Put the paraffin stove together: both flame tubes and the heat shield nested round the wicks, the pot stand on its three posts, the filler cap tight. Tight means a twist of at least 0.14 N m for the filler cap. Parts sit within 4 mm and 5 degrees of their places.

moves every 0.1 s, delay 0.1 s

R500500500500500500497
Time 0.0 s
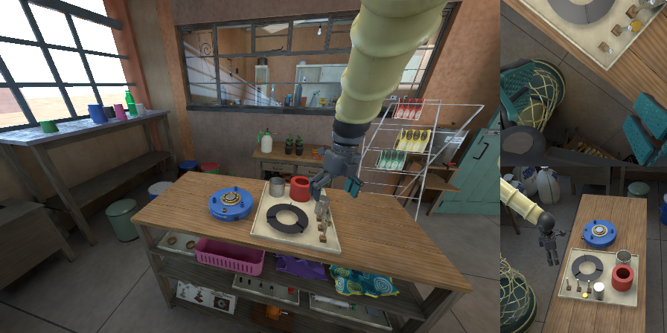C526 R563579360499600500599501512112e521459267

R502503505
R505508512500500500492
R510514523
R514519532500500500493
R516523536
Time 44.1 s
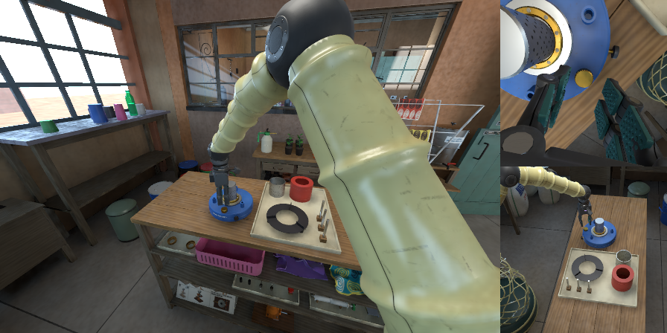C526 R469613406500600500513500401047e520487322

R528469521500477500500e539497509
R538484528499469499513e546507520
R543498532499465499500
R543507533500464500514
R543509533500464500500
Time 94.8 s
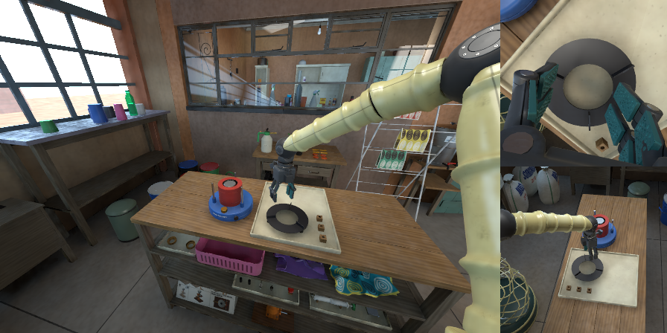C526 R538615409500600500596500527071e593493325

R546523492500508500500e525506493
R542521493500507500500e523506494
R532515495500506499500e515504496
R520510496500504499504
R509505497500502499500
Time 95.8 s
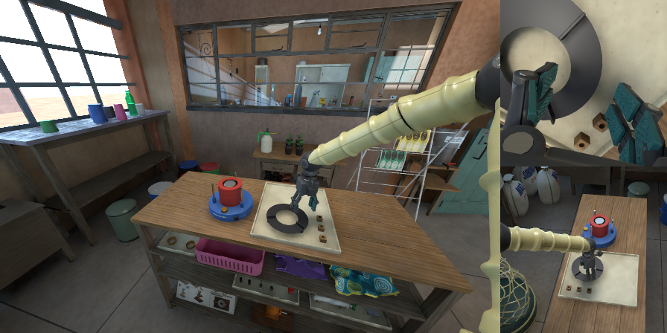C526 R561627405500600500599500512072e606496321

hold
hold
hold
R498511501
R497522502
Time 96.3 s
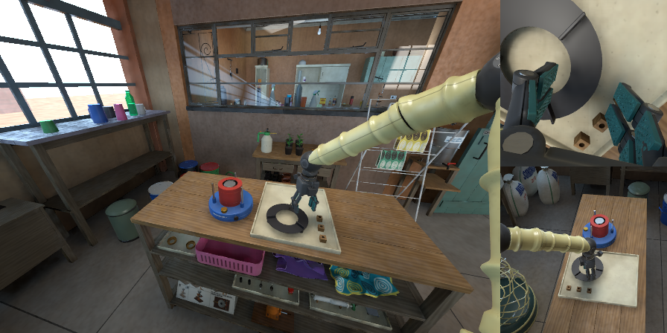C526 R560627405500600500599500512072e606496321

R498527501
R499525500
R500517499
R500509499e501506504
hold
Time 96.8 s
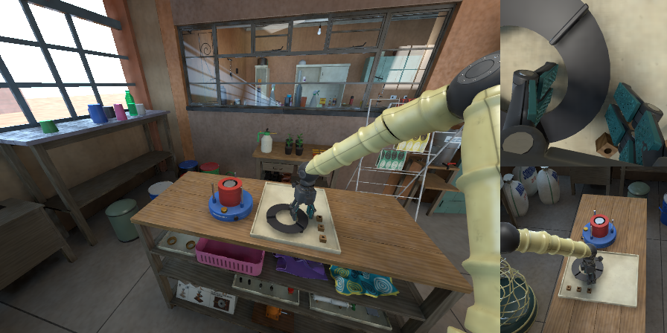C526 R560639405500600500599500512072e603501327

R500500500
hold
R499500500500500500470
hold
hold
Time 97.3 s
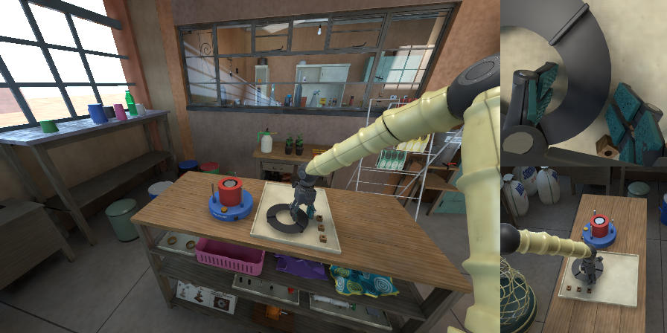C526 R560640406500600500599500512068e604501327

hold
hold
hold
R500494500
R500485500500500500490
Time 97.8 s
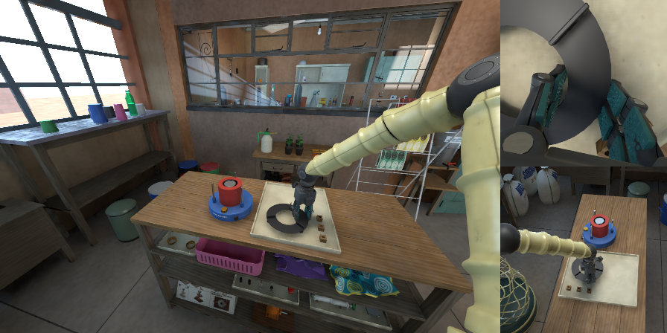C526 R560639405500600500599500512049e603501327

R499479499
R499479499
R499485500
hold
hold
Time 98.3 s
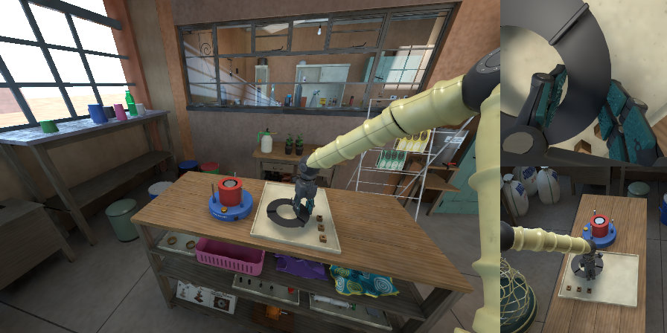C526 R560631406501600500599499512049e604497323

hold
hold
R500487499
R499475500e508493489
R496461501e507490485
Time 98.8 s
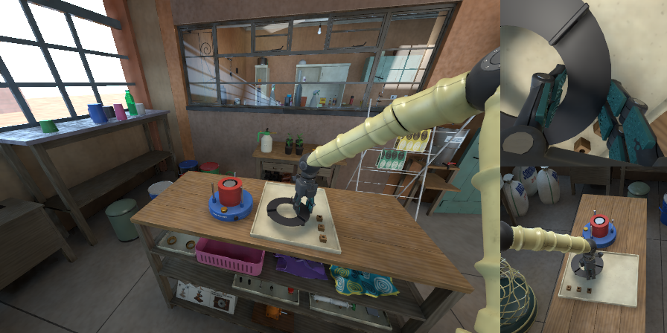C526 R560628405501600500599499512049e604496322

R492454503e502487484
R483452506500499501500e495487488
R475455510500498501500e488488495
R466461513500498500500e481492503
R460468516500498500500
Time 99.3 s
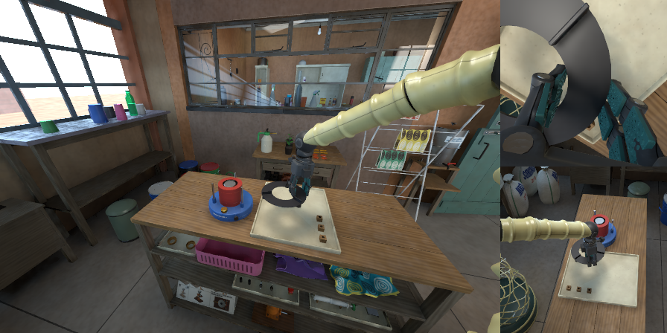C526 R549603410500600500599500514049e600489316

R456474518500497501500
R455477518500496501500
R454479518500497501500
R454480518500497501500e469504516
R453484519500496500500e469507518
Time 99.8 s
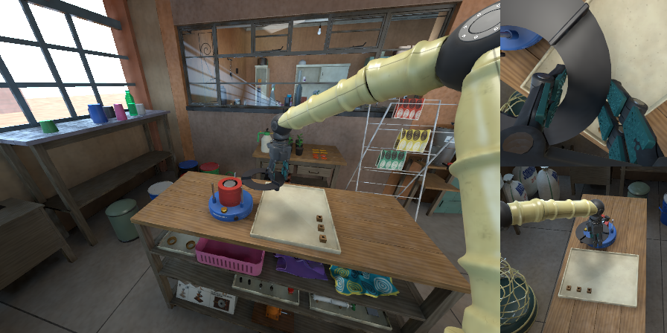C526 R528592419500600500598500519049e587488322

R452490519501496501500e467509519
R451498519501497501500e464511520
R452505519501497501500e464515522
R455511518500497501500e466517522
R461515516500497501500e470518520
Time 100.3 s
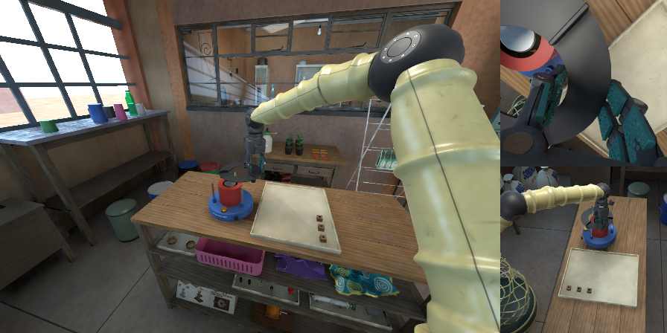C526 R502590429500600500597500526049e568493333

R472514511e478515515
R482510507501498501500e487510509
R492503503e496504504
R498500500e500502502
Re501500501
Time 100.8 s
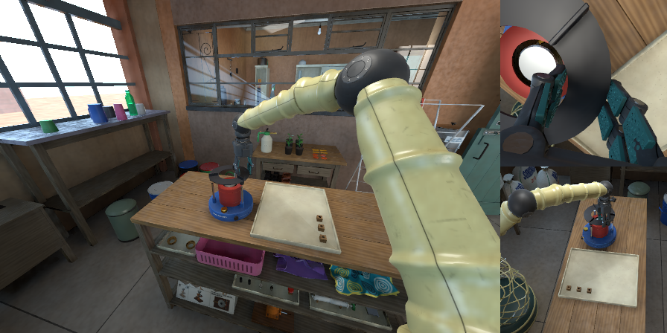C526 R491595434500600500596500529049e556500340

hold
R500500500
R500507500
R500514500500501500500
R500516501
R499513500
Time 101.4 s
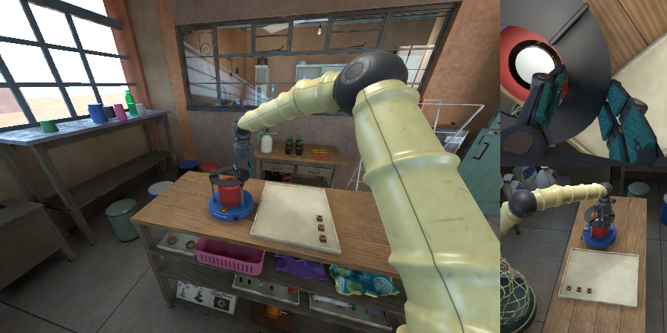C526 R491600434500600500596500528049e555501341

R500510499
R500509499
R500505500
Re504503503
hold
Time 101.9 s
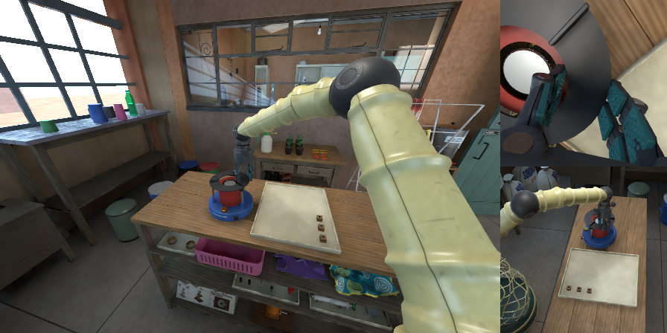C526 R491604434500600500596500528049e555503342

R500500499
R499500499500500500519
hold
R500500500
hold
